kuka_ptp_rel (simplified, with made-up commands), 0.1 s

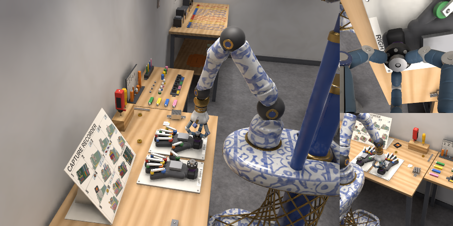R joints -2 29 -24 136 35 20 -13, 356 -111 83, 0 -1 -100, 77 -64 1, 32, tips 0 -24 132, 21 12 133, -21 12 132. Torso joints 590. Base. Camera 289 1164 1013, 14 -83 -54, -98 -18 3

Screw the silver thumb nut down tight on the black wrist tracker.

PTP_REL {A1 1.26, A2 -0.23, A3 1.93, A4 -0.18, A5 -4.28, A6 -0.36, A7 -6.69}
GRIP(32.3)
